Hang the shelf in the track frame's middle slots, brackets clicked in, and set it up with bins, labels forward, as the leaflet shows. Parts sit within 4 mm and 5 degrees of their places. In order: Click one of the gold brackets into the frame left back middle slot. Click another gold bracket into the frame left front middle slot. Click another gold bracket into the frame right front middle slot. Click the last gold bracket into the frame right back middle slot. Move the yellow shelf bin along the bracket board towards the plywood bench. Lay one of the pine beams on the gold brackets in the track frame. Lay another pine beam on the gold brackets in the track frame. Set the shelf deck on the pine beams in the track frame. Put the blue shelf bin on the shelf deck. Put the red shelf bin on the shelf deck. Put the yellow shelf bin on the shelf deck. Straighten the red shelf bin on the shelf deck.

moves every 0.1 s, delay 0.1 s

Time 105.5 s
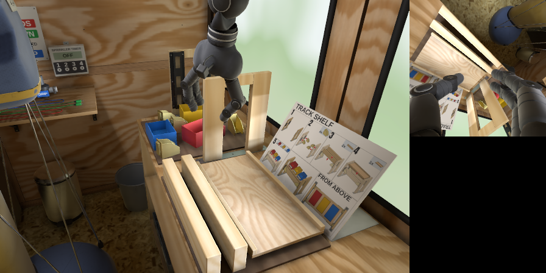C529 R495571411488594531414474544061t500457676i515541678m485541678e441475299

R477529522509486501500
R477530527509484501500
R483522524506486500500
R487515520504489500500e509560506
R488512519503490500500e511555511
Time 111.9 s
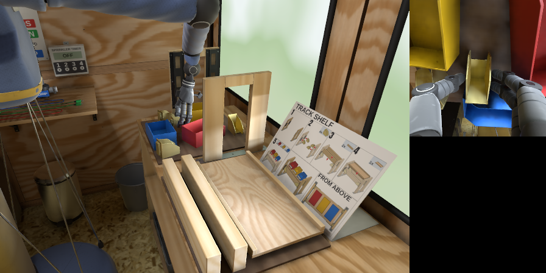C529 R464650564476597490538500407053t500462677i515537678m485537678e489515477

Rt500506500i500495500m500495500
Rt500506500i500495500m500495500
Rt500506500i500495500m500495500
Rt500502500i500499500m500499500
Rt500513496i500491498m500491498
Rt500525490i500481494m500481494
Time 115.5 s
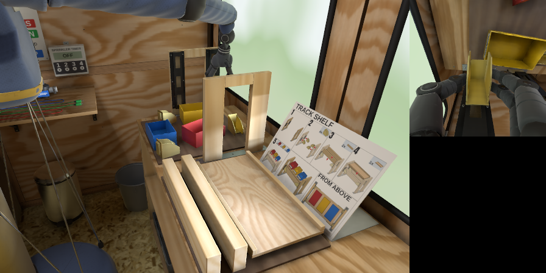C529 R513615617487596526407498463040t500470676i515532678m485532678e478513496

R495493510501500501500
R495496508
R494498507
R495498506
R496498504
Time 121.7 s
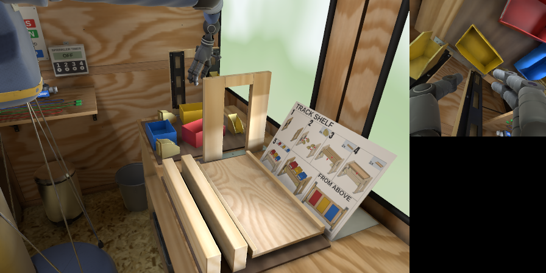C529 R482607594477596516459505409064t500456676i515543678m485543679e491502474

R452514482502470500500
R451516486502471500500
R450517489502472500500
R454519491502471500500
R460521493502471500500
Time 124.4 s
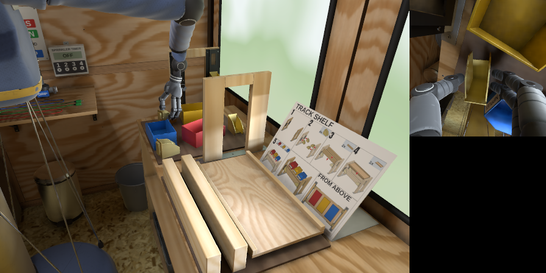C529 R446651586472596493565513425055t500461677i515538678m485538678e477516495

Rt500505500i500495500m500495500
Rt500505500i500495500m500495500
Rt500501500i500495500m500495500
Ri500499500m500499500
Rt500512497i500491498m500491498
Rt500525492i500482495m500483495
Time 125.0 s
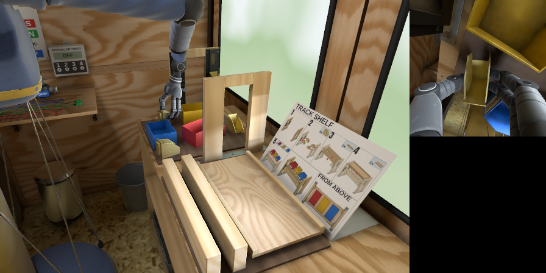C529 R446650586472596493565513425044t500466677i515532678m485532678e477516495

R499497501t500534486i500475491m500475491
R499486501t500532487m500475492
R499472500500501500500t500532487i500473491m500473491
R502464500500510500500
R503463501499519500500
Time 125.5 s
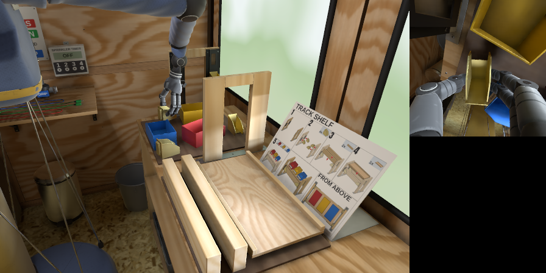C529 R446641586472596495560513421040t500469676i515532678m485532678e481511492

R506470501499525500500
R506479502500529500500
R506486501500530501500
R507486502500530501500
R507487503500530500500
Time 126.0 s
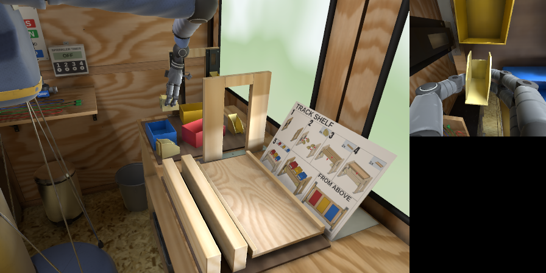C529 R450630587473596510512513402040t500469676i515532678m485532678e489513477

R508489504500530500500
R508491504500530500500
R510492504500530500500
R510492504500530500500
R512492504500531499500
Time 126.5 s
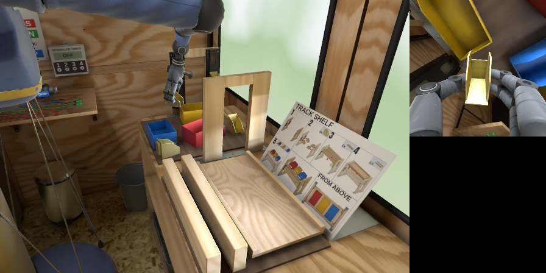C529 R456625590483596523456513411040t500469676i515532678m485532678e492519467

R512491503500530499500
R514490502500530500500
R515488501501530500500
R516488501500529499500
R513488504500526499500
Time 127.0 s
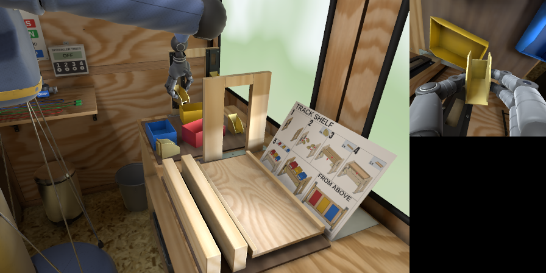C529 R465621591499596529415514449040t500469676i515532678m485532678e493522463

R508490508500521500500
R501494511500512500500
R496497511
R496499507
hold
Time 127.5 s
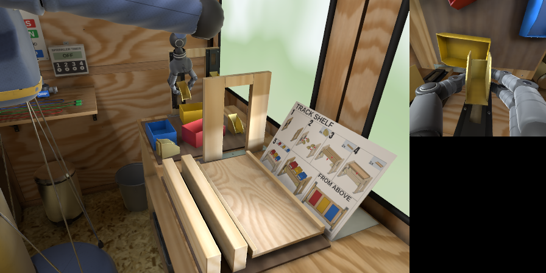C529 R467618595504596529406514468040t500469676i515532678m485532678e491522467

hold
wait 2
R498498500
hold
hold
R497492505500499503500e500496504
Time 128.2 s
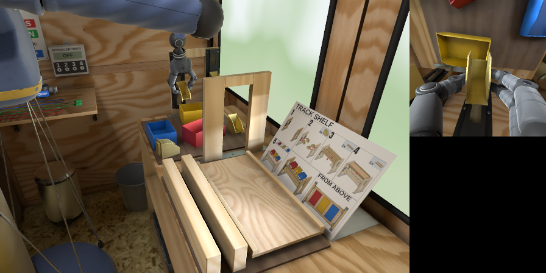C529 R467618595504596529407514467040t500469676i515532678m485532678e491522467

R495487509500499506500
R494486511500499507500
R494488510500499506500t500530488
R495492510500499504500
R496495509
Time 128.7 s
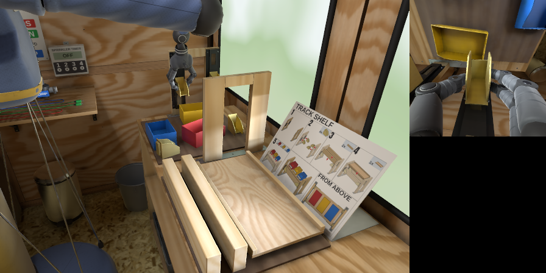C529 R465613600494596529406505466040t500469676i515532678m485532678e491520471

R495498508
R495498507
R497498504
R498498502
hold
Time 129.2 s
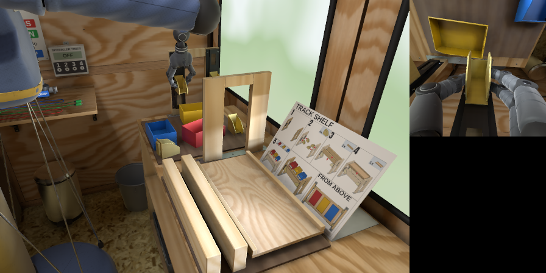C529 R463613603494596528406504465040t500469676i515532678m485532678e489520473

hold
R497498502
R496498505
R495498507
R494498509
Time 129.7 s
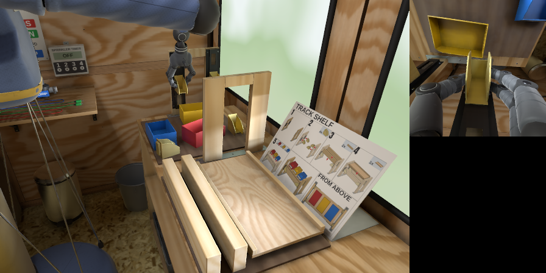C529 R463613604494596528406504465040t500469676i515532678m485532678e489520475

R495498509
Rt500531488i500474492m500474492
hold
hold
R496497504
R497497501
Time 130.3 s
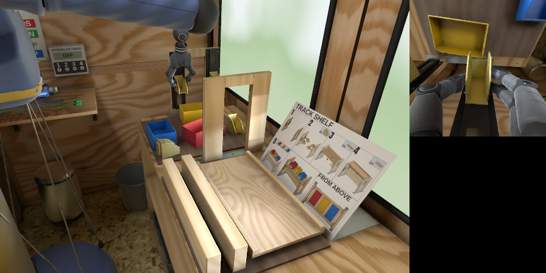C529 R463613604494596528406504465040t500469676i515532678m485532678e488520475

R498498499
R499497497
hold
hold
R498498499t500517495i500487497m500487497
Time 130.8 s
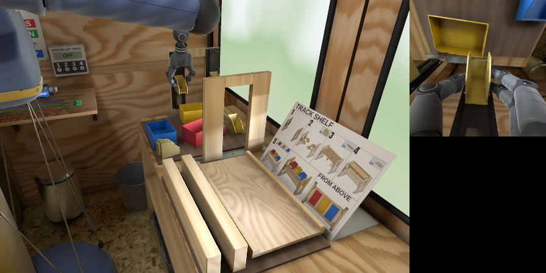C529 R463613604494596529406504465040t500469676i515531678m485531678e489520474

Rt500501500i500500501m500499500
R498498499t500499500i500501500m500501500
Rt500498500i500503500m500503500
Rt500497499i500504499m500504499
Rt500493500i500508500m500508500
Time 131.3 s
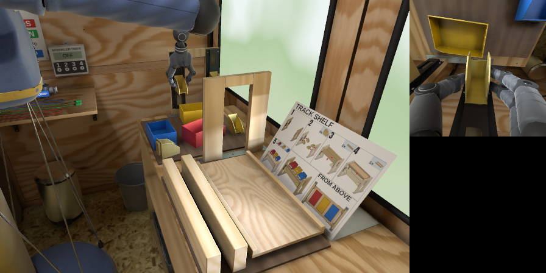C529 R463613604494596529406504465047t500465676i515534678m485534678e489520473

Rt500489500i500508500m500508500
R499493499t500492500
R501481496t500496500
R501474485500496499500i500502500m500502500
R500476471499489498500
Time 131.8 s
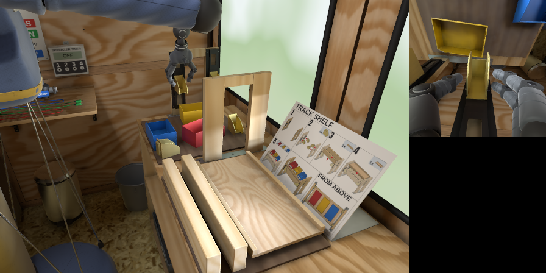C529 R464607600494596529407505463064t500456676i515542678m485542678e491516470

R498487460499482497500
R496503454499477496500
R494514452499474496500e512498465
R493516452499473496500
R494515451500473495500
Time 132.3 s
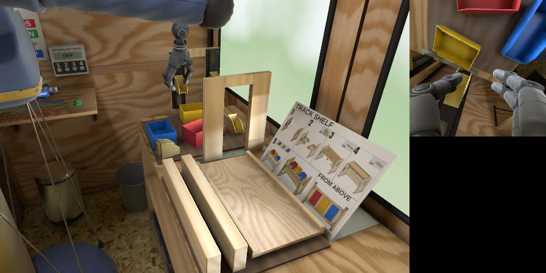C529 R462609576490597524431511428064t500456676i515543678m485543678e498513452

R494516451500474495500
R494516450501474496500
R494516450501473497500
R494515450501473496500
R494516451502474496500e504500460
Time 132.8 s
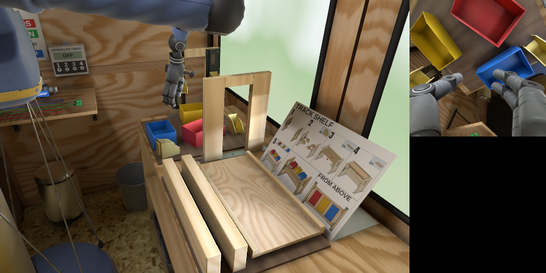C529 R459618548488597521476518405064t500456676i515543678m485543678e502514430

R494516451502474497500
R494515450503473498500
R494515450503473498500
R494515451503474498500
R495515453503475498500
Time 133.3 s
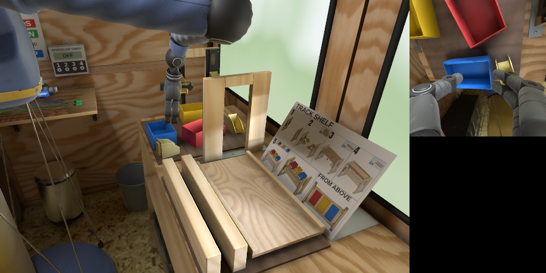C529 R456627520483597519525523406064t500456676i515543678m485543678e502515405

R495513459504477499500
R495510468503482500500e496499469
R497506479501489500500
R498502489500494500500
hold
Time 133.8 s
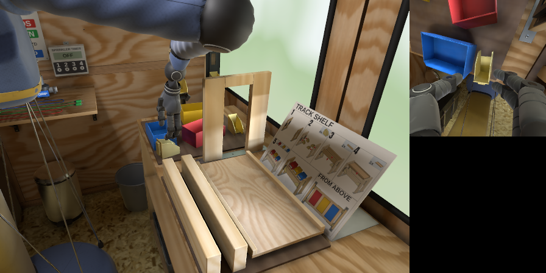C529 R454632505478596519551527419064t500456676i515543678m485543678e501515392

hold
R499499500
hold
hold
hold
R498509500
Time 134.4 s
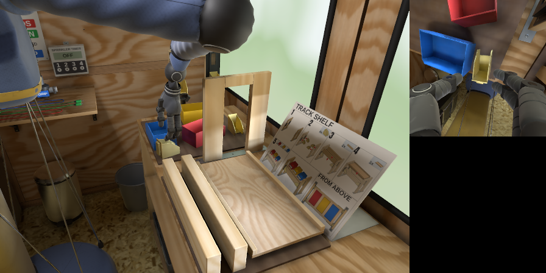C529 R454632505478596518551527419064t500456676i515543678m485543678e501515391

R497519500
R496524500501501500500
R498524500
R498524499
R498523500t500504501i500496500m500496500
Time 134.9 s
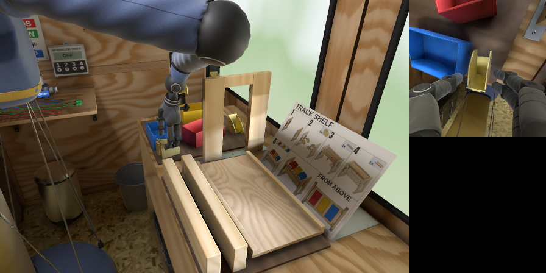C529 R454645505478596519551528418064t500456676i515543678m485543678e499523392

R498518500i500495500m500495500
R498511501t500505500i500495500m500495500
R499505501t500505500i500495500m500495500
Rt500506500i500495500m500495500
R499498500t500501500i500495500m500494500
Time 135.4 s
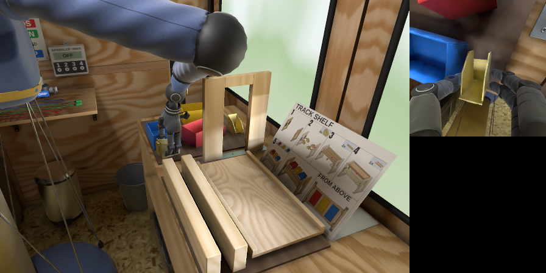C529 R453651505478596519550528418052t500462677i515536678m485536678e498527393

Rt500499500i500495500m500494500
Ri500495500m500494500
Ri500495500m500499500
Rt500507499i500496499m500495499
Rt500521495i500487496m500487496
Rt500532489i500479492m500477492
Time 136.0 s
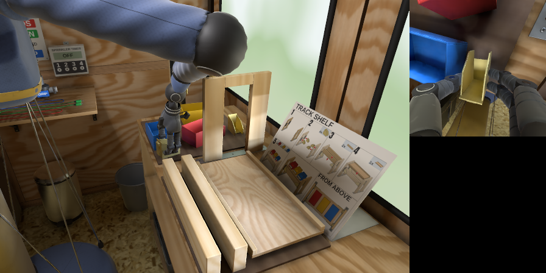C529 R453651505478596519550528418045t500463677i515531678m485531678e498527392

Rt500533487i500475491m500474491
Rt500533488i500473491m500473491
hold
R499497500t500531489
R499484500
R500471501500502500500e503483496
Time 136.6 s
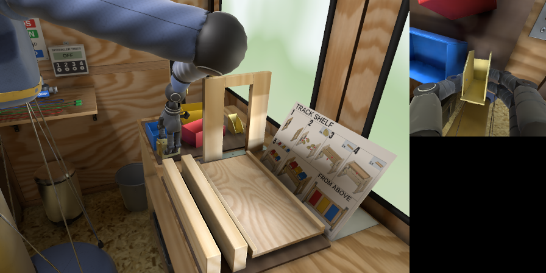C529 R453650505478596519551528418042t500466676i515531678m485531678e499525392

R504466503500511500500
R508468504500521500500
R511477505500528500500
R513486506500530500500
R513490506500531500500
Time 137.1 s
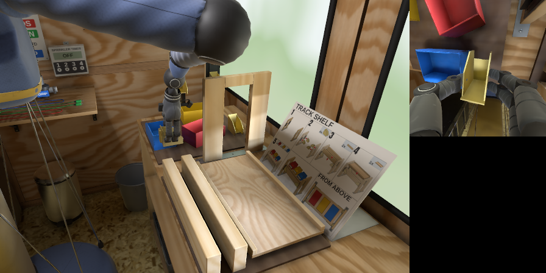C529 R458636507486596526521528406042t500466676i515531678m485531678e499520386

R513490507500532500500e499500495
R512490507500531500500e500499500
R512490507500531500500e501498503
R512490507500531499500
R511491507500532499500m500472490
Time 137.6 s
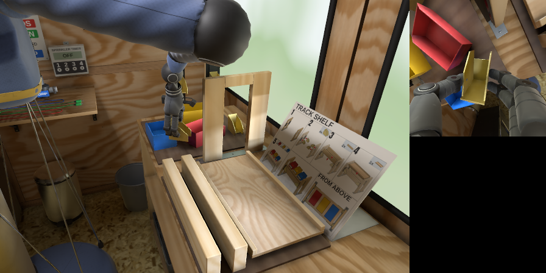C529 R466631510502596529464528411042t500466676i515531678m485531678e499520388

R510491507500532500500
R509492506500531500500
R508492506500531499500e504498523
R507493506500531499500e504497528
R505493506500532499500e506486535
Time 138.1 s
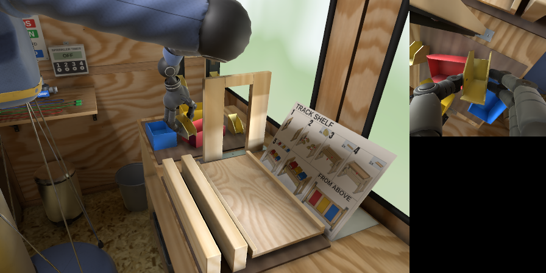C529 R472628513517596524420528447042t500466676i515531678m485531678e501520399

R503494506500531500500e507468545
R503494506499531500500e508454552
R502494505499531500500e504449556
R502494504499531500500e500456552
R501496503499532500500e497463550
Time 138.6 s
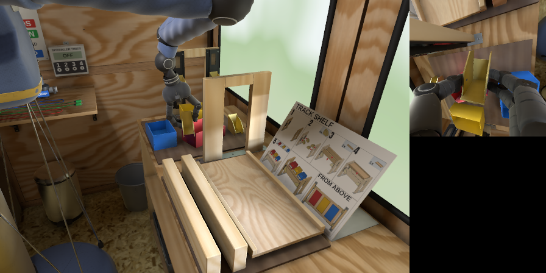C529 R476626515528596510404528501042t500466676i515531678m485531678e504498426

R500497503499532500500e494468546
R500495504499531500500e493475542
R499498503499531501500e494488530
R500498502500532501500e493484527
R502495503500532500500e493484525
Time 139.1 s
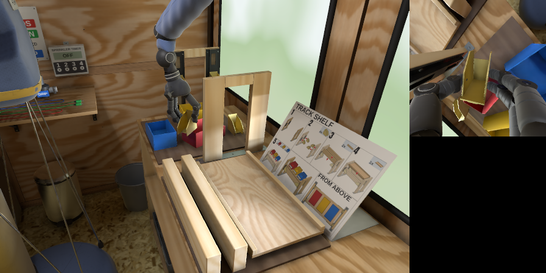C529 R477625516527596493421527555042t500466676i515531678m485531678e501485447

R501496503499531500500e493488523
R503496504499531500500e494489519
R504495505500531500500e497497510
R504496504500531501500e499503504
R504496504500531501500e497495508
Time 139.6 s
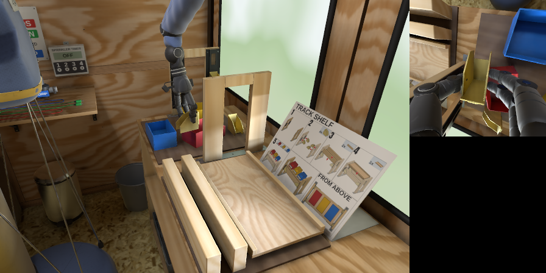C529 R479624517518596478466527590042t500466676i515531678m485531678e498481455

R506495505500531500500e497496508
R507494506500531500500e500501500
R508495506500532500500e499495501
R509494506500531500500e499495501
R510493506500531500500e502505495
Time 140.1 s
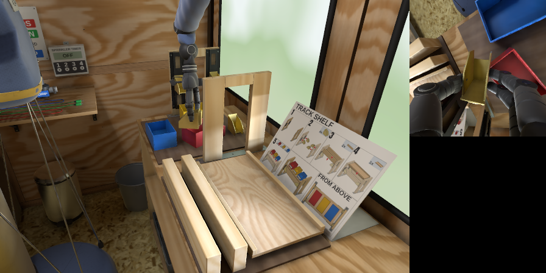C529 R483622520502596472523527594042t500466676i515531678m485531678e497478457

R510494507500531500500e505514489
R511494506500531500500e505515488
R510494506500531500500e505514486
R510494507500531500500e505515485
R511494506500531500500e506514482
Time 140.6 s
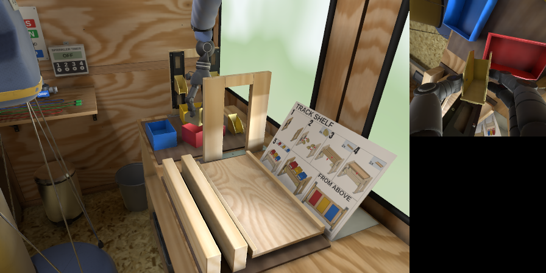C529 R489620524486596475571527565042t500466676i515531678m485531678e500485450

R511494502500528500500e505511482
R510495497500522500500e505509481
R507496493501512500500e504506482
R505497490e503503486
R501498493e501502494
